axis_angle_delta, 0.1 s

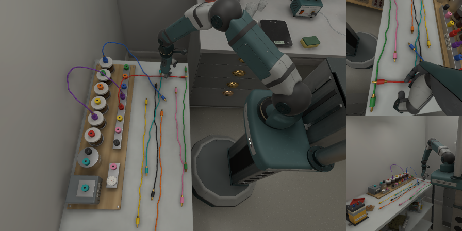R 431 -377 57, -42 -43 -80, 48 64 -60, 15, tips 17 26 106, 17 68 108, 7 43 74. Base. Camera 477 358 994, -5 -44 -90, -100 -1 6

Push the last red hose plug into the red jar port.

position: -0.8 0.5 -0.5; rotation: 0.54 0.43 0.72 16.0; gripper: 1.6; thumb: 0.0 0.0 0.1; index: 0.0 0.0 0.0; middle: 0.0 0.0 0.0
base: 0.0 0.0 0.0
